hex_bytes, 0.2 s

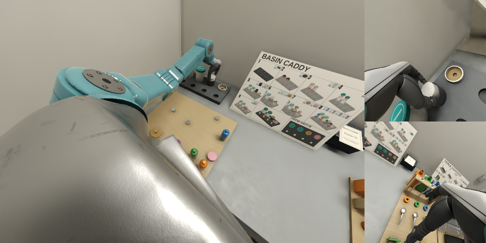R 536 337 -155, 1 100 0, 83 -1 56, 96, tips 15 -12 123, 21 106 124, 4 106 125. L 187 460 655, 1 100 1, -72 1 -69, 24, tips 15 -19 125, 15 -71 126, 6 -44 66. Base. Camera 539, 0 82 57, 100 0 0

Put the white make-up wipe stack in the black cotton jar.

800800800800800800000800800800800800800800800800800800800800800800B9E8048348027FD7C7804800800800800800800
